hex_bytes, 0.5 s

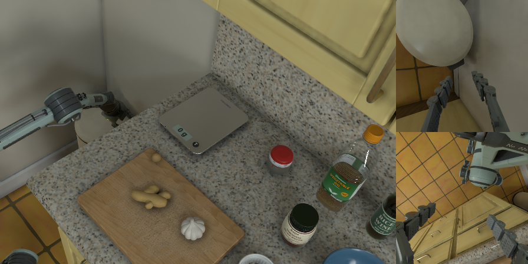R -307 876 248, 0 100 0, 3 0 100, 116. L -154 1381 1189, 25 90 35, 51 -43 74, 50. Camera 1860, 8 76 64, 99 -11 0

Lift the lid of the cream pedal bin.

801800A268008008000008017129EF80080080090F
